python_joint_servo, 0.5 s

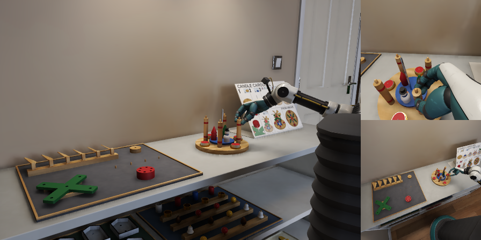R joints 6 35 109 41 -57 51, 527 -311 943, 29 60 -74, 90 -43 0, 13, tips 11 35 123, 24 63 126, 7 62 125, -10 42 56, -22 42 51. Torso joints 377. Base. Camera 32 871 1205, 56 -81 -20, -82 -57 0
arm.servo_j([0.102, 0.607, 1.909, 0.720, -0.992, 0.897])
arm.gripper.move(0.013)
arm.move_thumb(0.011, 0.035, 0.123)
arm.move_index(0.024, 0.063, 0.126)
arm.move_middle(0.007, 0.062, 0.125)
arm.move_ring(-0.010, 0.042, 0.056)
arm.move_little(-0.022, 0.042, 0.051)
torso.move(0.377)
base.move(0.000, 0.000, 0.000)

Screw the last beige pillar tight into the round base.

arm.servo_j([0.101, 0.604, 1.909, 0.718, -0.991, 0.897])
arm.gripper.move(0.031)
arm.move_thumb(0.015, 0.025, 0.124)
arm.move_index(0.024, 0.070, 0.126)
arm.move_middle(0.007, 0.070, 0.125)
arm.move_ring(-0.010, 0.040, 0.064)
arm.move_little(-0.022, 0.040, 0.055)
